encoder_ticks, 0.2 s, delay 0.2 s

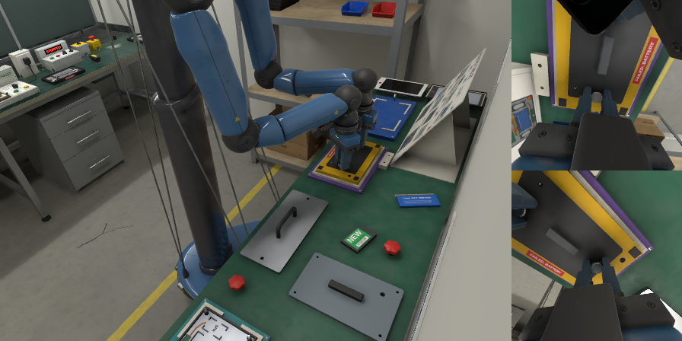R joints -36 5 95 0 -99 3, 391 12 845, 0 0 -100, 55 -83 0, 20. L joints -13 1 99 0 -100 -97, 435 135 846, 0 0 -100, -94 34 0, 20. Torso joints 750. Base. Camera 400 -912 1537, -24 75 -61, 97 24 -9
1636,2100,3123,2047,918,2079,20,1903,2062,3170,2048,912,943,20,750,0,0,2048

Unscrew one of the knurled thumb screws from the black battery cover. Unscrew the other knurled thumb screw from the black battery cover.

1635,2100,3125,2046,919,1452,10,1904,2062,3168,2049,913,1569,10,750,0,0,2048
